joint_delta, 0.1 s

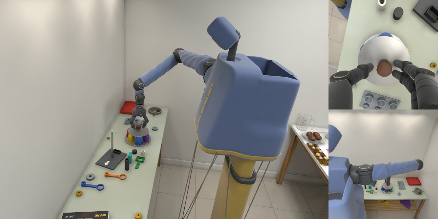R joints 77 74 -108 111 -63 -14 113, 549 -528 913, 0 1 -100, 98 19 0, 50, tips 0 -37 177, 15 36 178, -15 35 178. Torso joints 920. Base. Camera 406 1218 1979, -3 -89 -46, -100 -1 8

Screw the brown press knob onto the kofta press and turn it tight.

R504504503504494500504501t500500500i500500500m500500500
